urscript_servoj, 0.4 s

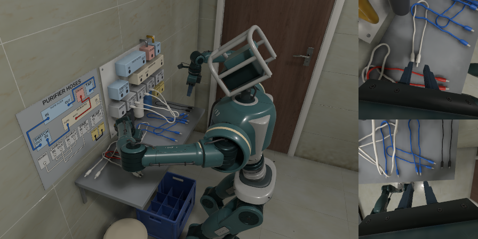R joints 140 75 -122 126 103 -90 39, 366 -311 1053, 17 2 -99, 15 -99 1, 28. L joints 93 33 -104 89 108 -51 -31, 528 50 917, 11 -49 -86, -98 -19 -1, 28. Torso joints 374. Base. Camera -62 955 1763, 30 -78 -56, -93 -37 1
servoj([2.4438, 1.3093, -2.1287, 2.1964, 1.7955, -1.5643, 0.6890]) # right
rq_move(191) # right
servoj([1.6260, 0.5739, -1.8145, 1.5446, 1.8802, -0.8828, -0.5328]) # left
rq_move(191) # left
set_torso([0.374])
set_base([0.000, 0.000, 0.0000])

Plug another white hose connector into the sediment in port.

servoj([1.5825, 0.5734, -1.8161, 1.5338, 1.8629, -0.8497, -0.5500]) # left
set_base([0.000, 0.000, 0.0001])
